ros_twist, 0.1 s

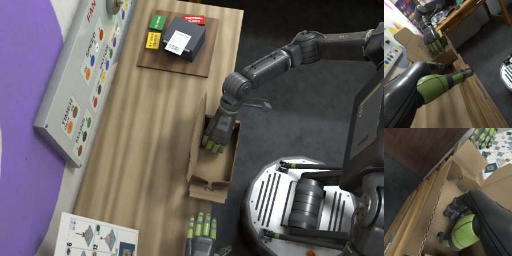R 425 32 819, 11 1 -99, 0 100 2, 32, tips 15 22 125, 21 70 126, 4 69 125, -13 70 121, -28 72 109. L 368 362 867, 4 -26 -97, -12 96 -26, 54, tips 76 -58 104, 23 -122 116, 4 -132 118, -16 -135 107, -37 -120 89. Base. Camera 378 484 1973, 12 -38 -92, -95 -31 1

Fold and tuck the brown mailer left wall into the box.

right_twist: {linear: {x: 0.000, y: 0.000, z: 0.000}, angular: {x: 0.00, y: 0.00, z: 0.00}}
right_gripper: {position: 0.029}
right_thumb: {thumb_x: 0.001, thumb_y: 0.015, thumb_z: -0.004}
right_index: {index_x: 0.000, index_y: 0.000, index_z: 0.000}
right_middle: {middle_x: 0.000, middle_y: 0.000, middle_z: 0.000}
right_ring: {ring_x: 0.000, ring_y: 0.000, ring_z: 0.000}
right_little: {little_x: 0.000, little_y: 0.000, little_z: 0.000}
left_twist: {linear: {x: 0.000, y: 0.000, z: 0.000}, angular: {x: 0.00, y: 0.00, z: 0.00}}
left_gripper: {position: 0.096}
left_thumb: {thumb_x: -0.068, thumb_y: 0.058, thumb_z: -0.008}
left_index: {index_x: 0.000, index_y: 0.000, index_z: 0.000}
left_middle: {middle_x: 0.000, middle_y: 0.013, middle_z: 0.008}
left_ring: {ring_x: 0.004, ring_y: -0.023, ring_z: -0.008}
left_little: {little_x: 0.016, little_y: 0.035, little_z: 0.030}
cmd_vel: {linear: {x: 0.000, y: 0.000}, angular: {z: 0.00}}
